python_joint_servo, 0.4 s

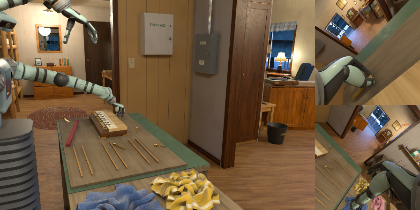R joints 28 133 3 93 155 -91 39, 379 -413 521, 0 0 -100, 100 0 0, 81, tips 13 -10 103, 18 89 104, 3 90 105. L joints 75 32 -84 31 91 -41 37, 707 270 25, 0 0 -100, -100 -7 0, 3, tips 13 -28 105, 13 -51 106, 5 -36 62. Torso joints 287. Base. Camera 256 -1380 506, 40 89 -23, 91 -40 1
right.servo_j([0.488, 2.313, 0.050, 1.615, 2.698, -1.585, 0.683])
right.gripper.move(0.081)
right.move_thumb(0.013, -0.010, 0.103)
right.move_index(0.018, 0.089, 0.104)
right.move_middle(0.003, 0.090, 0.105)
left.servo_j([1.310, 0.562, -1.473, 0.537, 1.589, -0.712, 0.653])
left.gripper.move(0.003)
left.move_thumb(0.013, -0.028, 0.105)
left.move_index(0.013, -0.051, 0.106)
left.move_middle(0.005, -0.036, 0.062)
torso.move(0.287)
base.move(0.000, 0.000, 0.000)

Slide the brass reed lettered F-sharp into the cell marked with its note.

right.servo_j([0.487, 2.314, 0.051, 1.613, 2.700, -1.587, 0.682])
left.servo_j([1.326, 0.582, -1.511, 0.572, 1.602, -0.710, 0.682])
left.gripper.move(0.000)
left.move_thumb(0.013, -0.037, 0.102)
left.move_index(0.014, -0.043, 0.103)
left.move_middle(0.005, -0.036, 0.059)
